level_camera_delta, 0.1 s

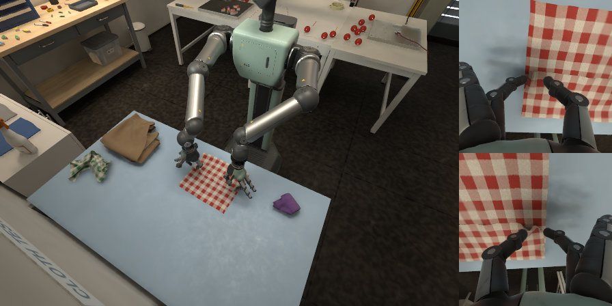R -187 963 644, 2 100 6, -87 -1 48, 26, tips 0 -23 145, 23 99 132, 0 21 147, -23 103 129. L 25 966 524, -10 98 -16, -87 0 50, 26, tips 0 22 145, 23 -101 131, 0 -21 146, -23 -101 130. Base. Camera 1824, 0 80 60, 100 0 0

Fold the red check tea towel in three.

R495488493495500503501t500500500i500503497m500500500r500500500 L498488494499499501501t500501500i500498498m500500500r500498499 B500500500
